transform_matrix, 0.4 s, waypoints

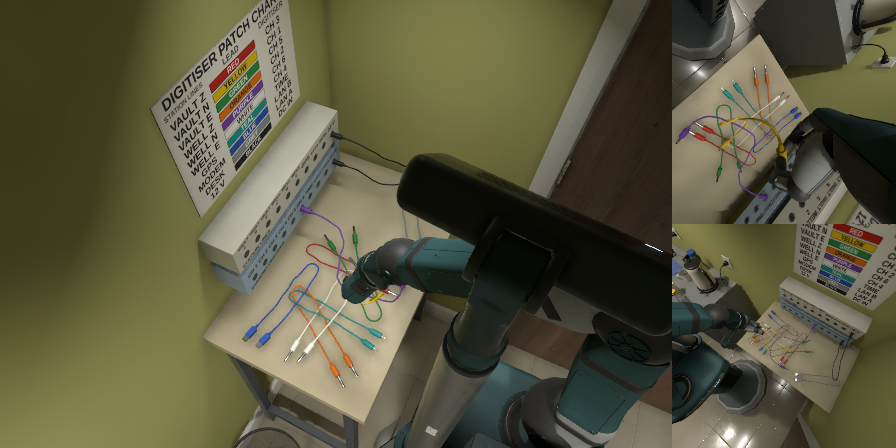R 193 410 1121, 69 36 -62, -72 34 -60, 3, tips 18 33 107, 18 57 109, 7 45 63. Base. Camera -254 192 2004, 49 29 -82, 46 -89 -4
matrix: 0.005 -0.723 0.691 0.193 -0.866 0.343 0.365 0.410 -0.500 -0.600 -0.624 1.121; gripper: 0.003; thumb: 0.018 0.033 0.107; index: 0.018 0.057 0.109; middle: 0.007 0.045 0.063
base: 0.000 0.000 0.000

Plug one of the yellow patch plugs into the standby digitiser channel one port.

matrix: 0.257 -0.762 0.594 0.112 -0.862 0.098 0.498 0.412 -0.438 -0.640 -0.632 1.164; gripper: 0.000; thumb: 0.019 0.049 0.098; index: 0.022 0.039 0.096
